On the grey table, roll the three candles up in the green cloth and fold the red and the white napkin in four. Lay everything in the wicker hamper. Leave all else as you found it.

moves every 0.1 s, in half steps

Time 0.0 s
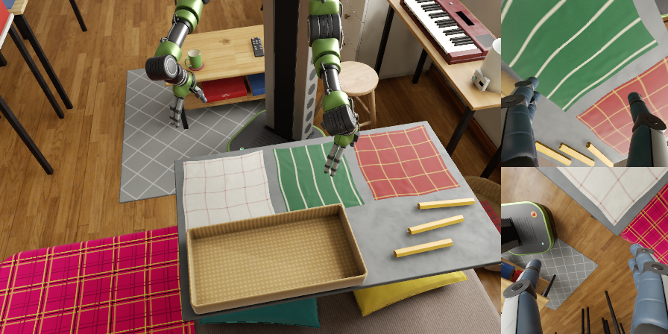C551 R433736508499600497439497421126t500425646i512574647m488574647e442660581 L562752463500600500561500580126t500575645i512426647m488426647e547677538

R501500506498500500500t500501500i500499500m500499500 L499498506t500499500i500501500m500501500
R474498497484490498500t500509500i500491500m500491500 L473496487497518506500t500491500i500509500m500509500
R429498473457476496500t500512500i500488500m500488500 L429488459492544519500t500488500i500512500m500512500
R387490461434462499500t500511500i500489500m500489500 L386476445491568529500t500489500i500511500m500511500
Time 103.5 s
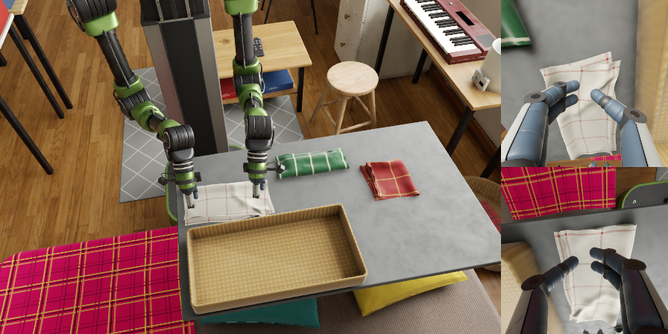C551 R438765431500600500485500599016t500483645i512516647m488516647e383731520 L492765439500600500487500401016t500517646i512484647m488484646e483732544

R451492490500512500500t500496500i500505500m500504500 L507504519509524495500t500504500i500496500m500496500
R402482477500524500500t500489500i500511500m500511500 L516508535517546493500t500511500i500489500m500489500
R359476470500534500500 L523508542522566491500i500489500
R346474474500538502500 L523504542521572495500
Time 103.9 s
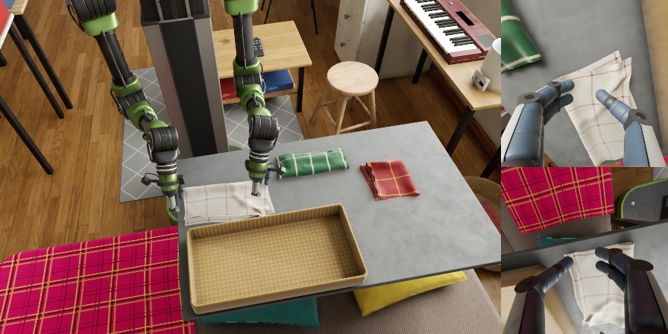C551 R426762428501600500496500600032t500475645i512524647m488524647e380731521 L494765444504600507468508406032t500525646i512477647m488476646e483732543

R343472484500538502500 L522500536516576499500m500497500
R343470494500538502500 L519500532512578502500
R341472506500538502500 L518502525505578505500
R341472514500540502500 L515502521501576508500
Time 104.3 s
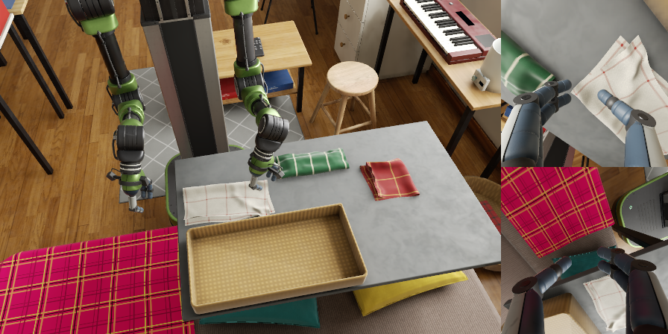C551 R397757426501600500520500598038t500472645i512527647m488527647e376732525 L498765449509599512427514433038t500528646i512473647m488473646e485731540

R344472524500540502500 L512502514494576511500
R344470533500540502500 L509502510489574514500
R348470545500540502500 L505502509487574516500
R358470549500538502500 L502502511487568516500
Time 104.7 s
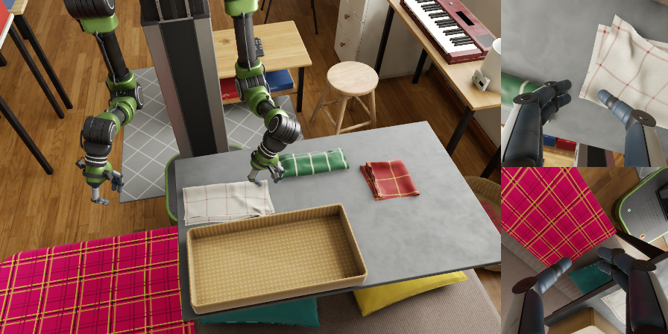C551 R375752430501600499539500592038t500472645i512527647m488527647e373732530 L500765450505600504407506465038t500528646i512473647m488473646e486731538

R398480540502528502500 L501500508492548513500
R443490523
hold
hold
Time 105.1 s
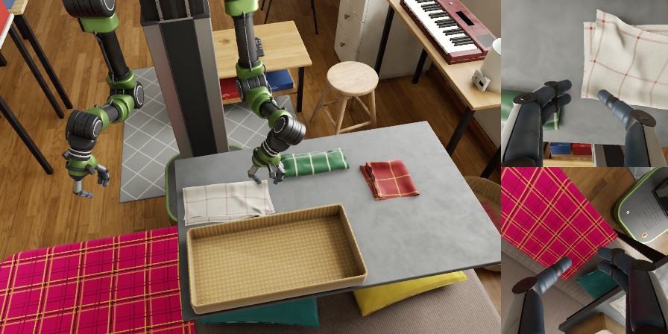C551 R362749435500600500550500586038t500472645i512527647m488527647e373732532 L500765451500600500401500485038t500528646i512473647m488473646e487731537

R499502504500500500500
hold
R499502504
hold
hold
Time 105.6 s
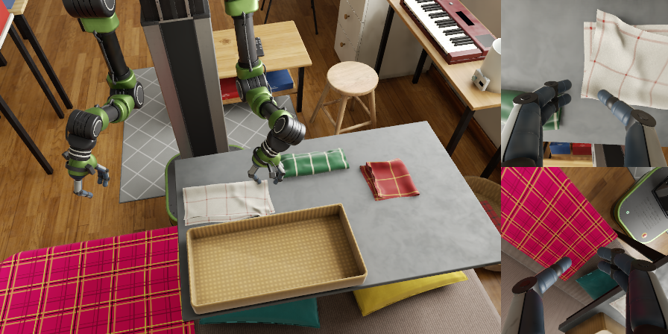C551 R362749435500600500550500586038t500472645i512527647m488527647e373732532 L500765451500600500401500485038t500528646i512473647m488473646e487731537

hold
R498504500 L500502502
hold
L500502502
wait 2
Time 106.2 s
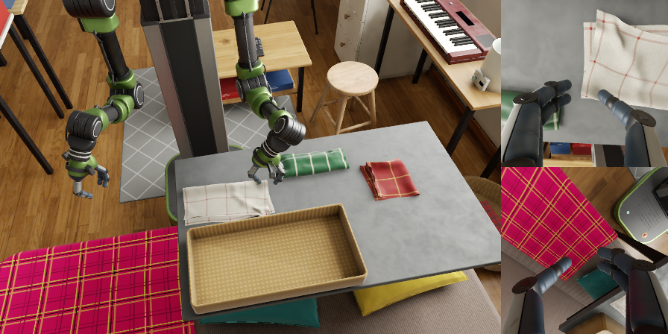C551 R362749434500600500550500586038t500472645i512527647m488527647e373732532 L500765451500600500401500485038t500528646i512473647m488473646e487731537

L492522488500502500500
L486542475500506500500
L483554471
L486552475498504500500
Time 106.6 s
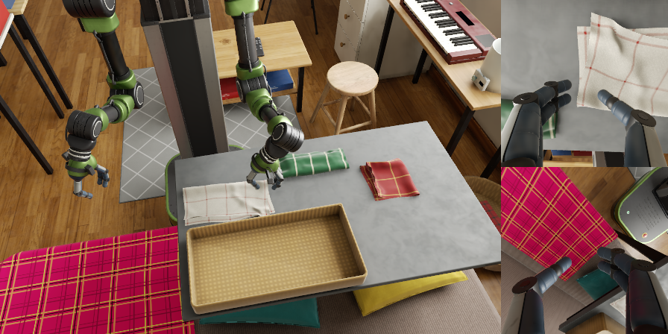C551 R362749434500600500550500586038t500472645i512527647m488527647e373732532 L498770448500600501401500487038t500528646i512473647m488473646e487730535

L492540487
L497530495t500495500i500505500m500504500
L496518501t500494500i500506500m500505500
L493510503
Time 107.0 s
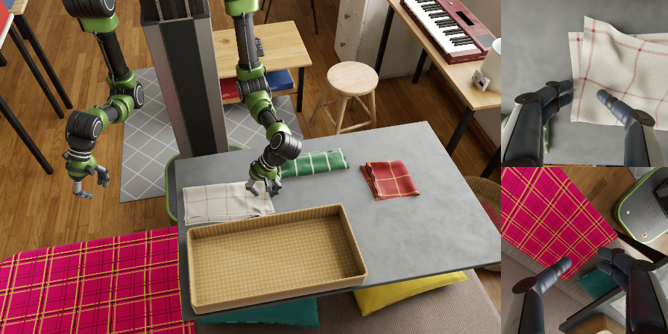C551 R362749434500600500550500586038t500472645i512527647m488527647e373732532 L497775445500600500401500488033t500526646i512476647m488476646e487730534

L491508503t500494500i500506500m500505500
L493508503t500495500i500506500m500505500
L493508503t500495500i500506500
L493508503t500495500i500506500m500505500
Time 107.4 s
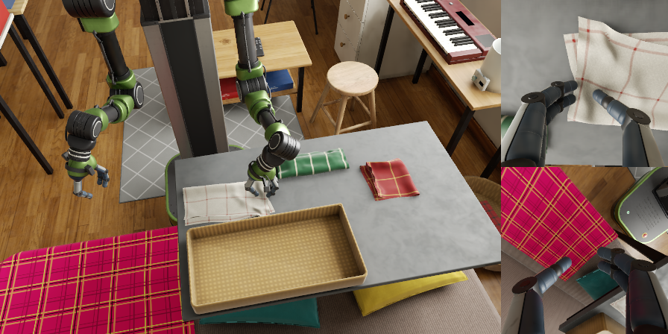C551 R362749434500600500550500586038t500472645i512527647m488527647e373732532 L495776445500600499401499488023t500521645i512481647m488480646e487730534

L491508503t500495500i500506500m500505500
L491508503t500495500i500506500
L491508503t500496500i500506499m500505500
L491508503t500496500i500506499m500505500
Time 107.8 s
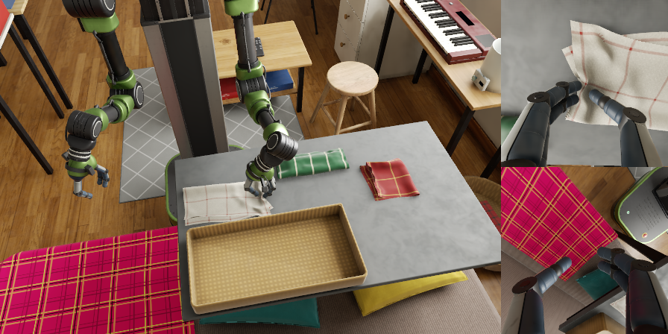C551 R362749434500600500550500586038t500472645i512527647m488527647e373732532 L494776445500600499401500488011t500515645i512488647m488485646e487730535

L491508503t500496501i500506500m500505500
L491508503t500497501m500505500
L491508503t500497501i500505500m500505500
L491508503t500496500i500507499m500505500
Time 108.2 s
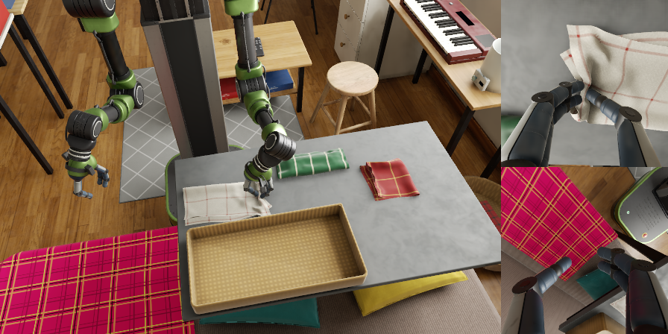C551 R362749434500600500550500586038t500472645i512527647m488527647e373732532 L493776445500600499401500488003t500511645i512491647m488490647e486730535

Lt500495500m500505500
L493506503t500495500i500508499m500506500
L489494502t500499500i500504499m500503499
L479476503t500495498i500508497m500506498
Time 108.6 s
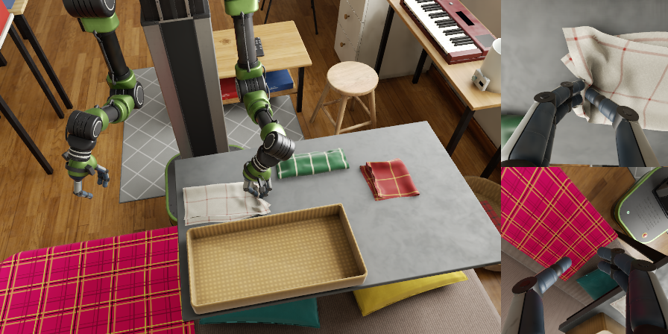C551 R362749434500600500550500586038t500472645i512527647m488527647e373732532 L492775445500600499401500488001t500510647i512492649m488491648e486730535

L465452500t500490495i500511495m500509496
L454432498t500488495i500511495m500510496
L442426496
L440432496
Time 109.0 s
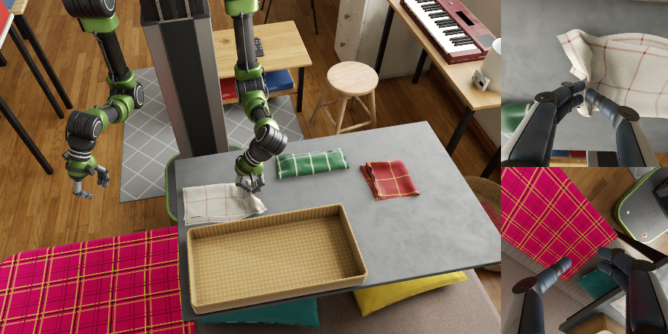C551 R362749434500600500550500586038t500472645i512527647m488527647e373732532 L485766444500600500401500488000t500510646i512493648m488492648e485730534

L456454499
L476478500
hold
hold
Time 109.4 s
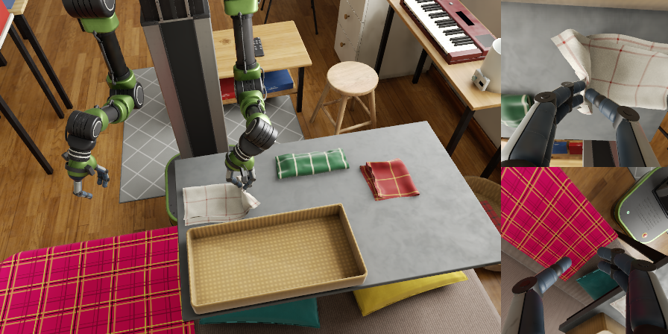C551 R362749434500600500550500586038t500472645i512527647m488527647e373732532 L479760443500600500401500488000t500510646i512493648m488493648e484730532

hold
L476490500
L450480496
L418476492
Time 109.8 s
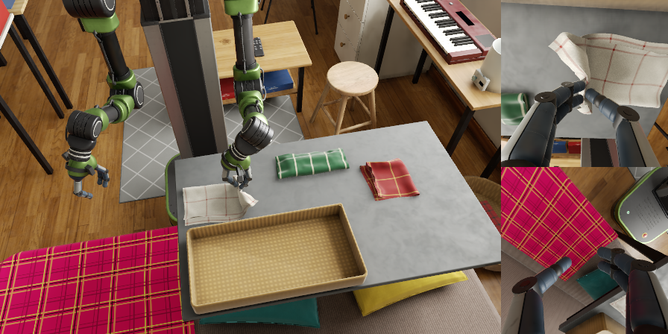C551 R362749434500600500550500586038t500472645i512527647m488527647e373732532 L475758443500600500401500488000t500510646i512493648m488493648e484730532

L400482491
L392504490
L394528490
L406556492
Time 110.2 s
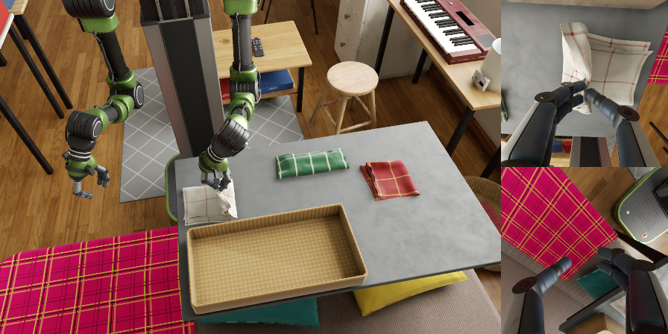C551 R362749434500600500550500586038t500472645i512527647m488527647e373732532 L457759441501600500401501488000t500510646i512493648m488493648e481729530

L418574494
L438574498
L458564499
L477542502
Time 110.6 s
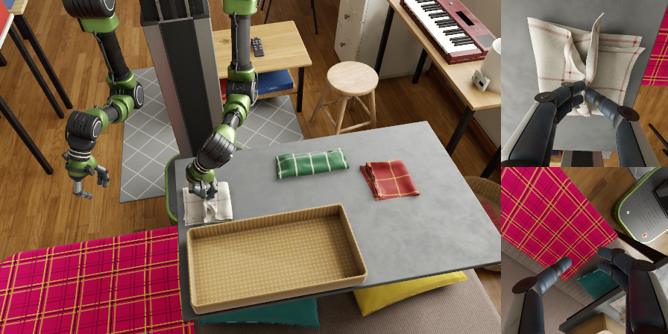C551 R362749434500600500550500586038t500472645i512527647m488527647e373732532 L448769440501600500401501488000t500510646i512493648m488493648e478730530

hold
hold
hold
hold
L498502502
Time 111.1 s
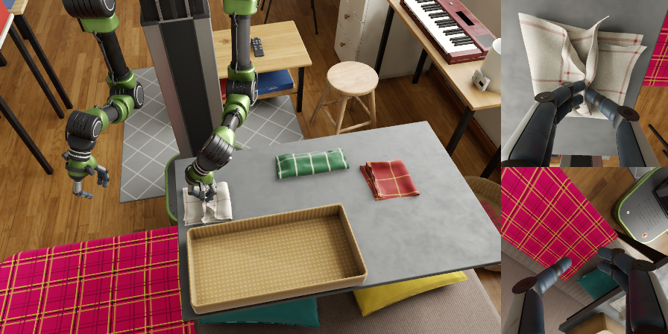C551 R362749434500600500550500586038t500472645i512527647m488527647e373732532 L446772440500600500401500488000t500510646i512493648m488493648e478730531

L486504500
L472506499
L460508497
L458508499
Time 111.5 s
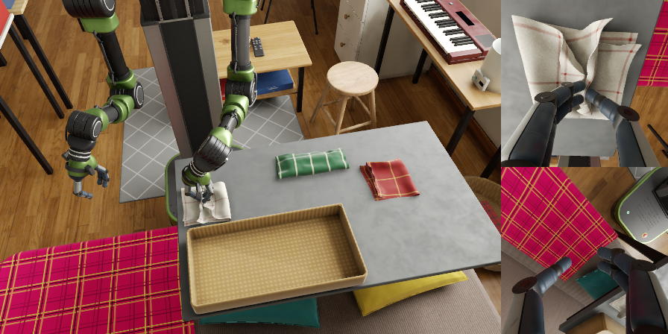C551 R362749434500600500550500586038t500472645i512527647m488527647e373732532 L443772439500600500401500488000t500510646i512493648m488493648e477729530

L470506499t500493496i500506496m500505497
L484504501t500501498i500498498m500497498
Lt500507499i500492498m500492499
Lt500508500i500491499m500491499
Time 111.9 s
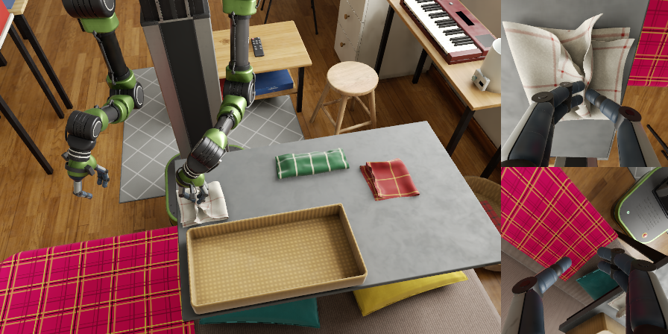C551 R362749434500600500550500586038t500472645i512527647m488527647e373732532 L439773439500600500401500488003t500511645i512491646m488490646e476729529

Li500492500
Lm500497500
Lt500501500i500499500
hold
L502502502
hold
L502504502
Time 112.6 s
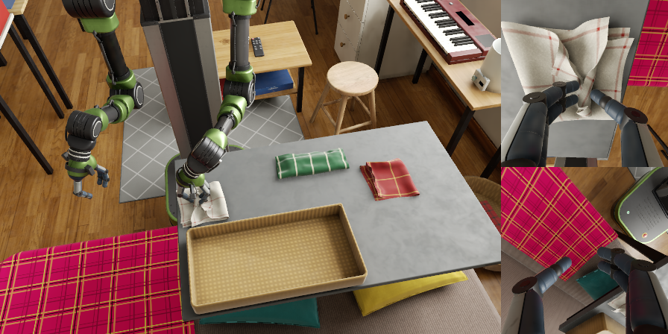C551 R362749434500600500550500586038t500472645i512527647m488527647e373732532 L439773438500600500401500488016t500518645i512484646m488484646e476729529

L497504504
L485504504
L469502505
L455502503
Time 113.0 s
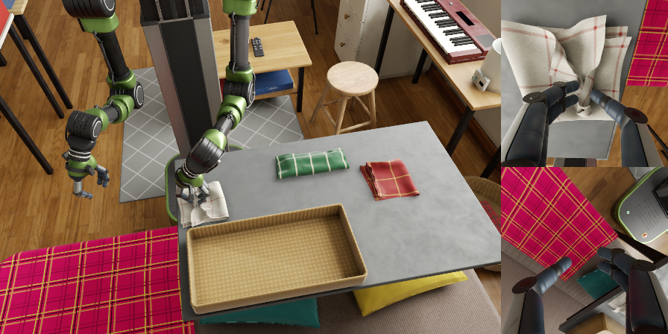C551 R362749434500600500550500586038t500472645i512527647m488527647e373732532 L437773438500600500401500488016t500518645i512484646m488484646e476729529

L451502504
L449502504
L453496502t500504500i500495500m500495500
L472468495t500511500i500489500m500489500
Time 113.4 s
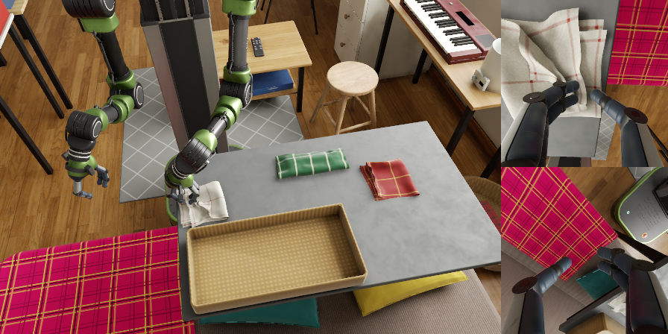C551 R362749434500600500550500586038t500472645i512527647m488527647e373732532 L429773439500600500401500488017t500518645i512484646m488483646e473728527

L498438488t500510500
L539432482
L574448482
L600466482
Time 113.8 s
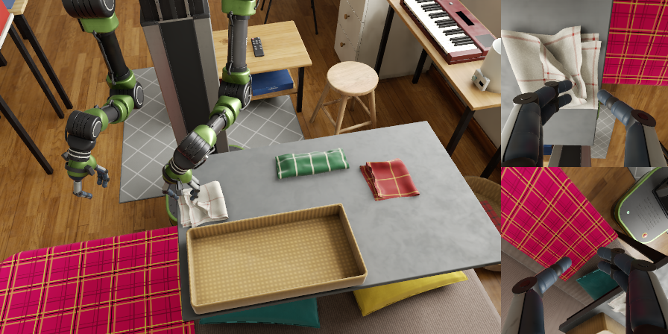C551 R361750434500600500550500586038t500472645i512527647m488527647e373732532 L432764436500600499401500488037t500528645i512474646m488474646e473728524

L604476483
L577484489
hold
hold
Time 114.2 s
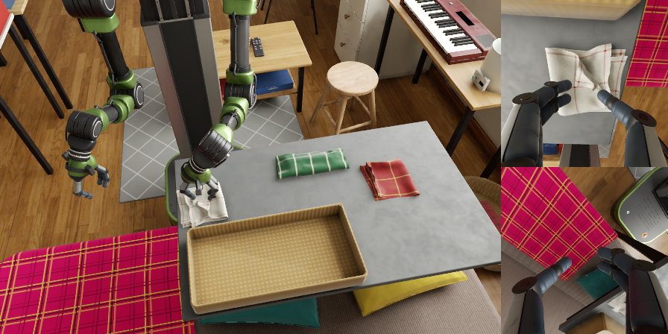C551 R362749434500600500550500586038t500472645i512527647m488527647e373732532 L446760433500600500401499488038t500528645i512473646m488473646e477727523

hold
hold
L534508514
L571512526
